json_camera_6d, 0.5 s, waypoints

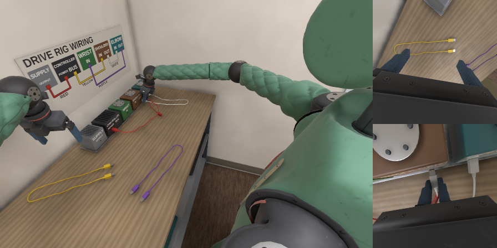R -276 -161 1167, -32 66 68, 29 -61 73, 15. L -439 54 615, -1 65 76, 100 -6 7, 110. Base. Camera 1485, 0 -77 -64
{"right": {"position": [-0.276, -0.161, 1.167], "rotation": [-0.899, -0.438, -0.004, 0.295, -0.611, 0.735], "gripper": 0.015}, "left": {"position": [-0.439, 0.054, 0.615], "rotation": [-0.093, -0.759, 0.644, 0.996, -0.063, 0.071], "gripper": 0.110}, "base": [0.000, 0.000, 0.000]}

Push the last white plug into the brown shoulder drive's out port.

{"right": {"position": [-0.288, -0.163, 1.169], "rotation": [-0.899, -0.439, -0.004, 0.295, -0.611, 0.735], "gripper": 0.000}, "left": {"position": [-0.439, 0.054, 0.614], "rotation": [-0.093, -0.759, 0.645, 0.996, -0.062, 0.071], "gripper": 0.110}, "base": [0.000, 0.000, 0.000]}
